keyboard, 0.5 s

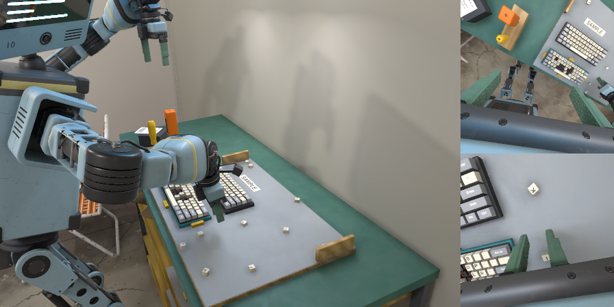R -67 583 827, 14 99 9, 35 4 -93, 28. L -263 200 1197, 0 100 0, 66 0 -75, 110. Base. Camera 1516, -2 43 90, 100 5 0

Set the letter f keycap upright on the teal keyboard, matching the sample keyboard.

R> d66 f4 s115 k1 e2 l1
